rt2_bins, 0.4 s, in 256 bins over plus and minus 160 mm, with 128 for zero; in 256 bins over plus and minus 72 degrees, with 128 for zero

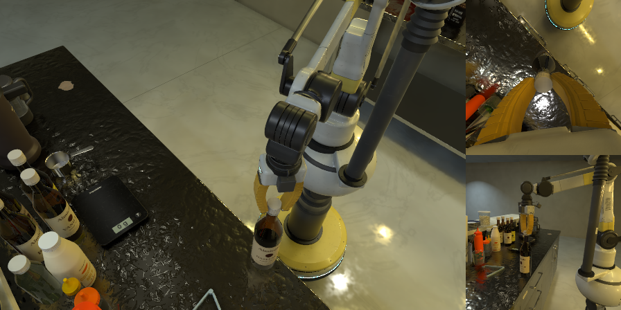R 256 437 290, 0 0 -100, -98 -18 0, 29. Camera 340 860 958, 2 -65 -76, -100 -6 2

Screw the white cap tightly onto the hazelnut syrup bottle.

0 128 128 126 128 128 48 219
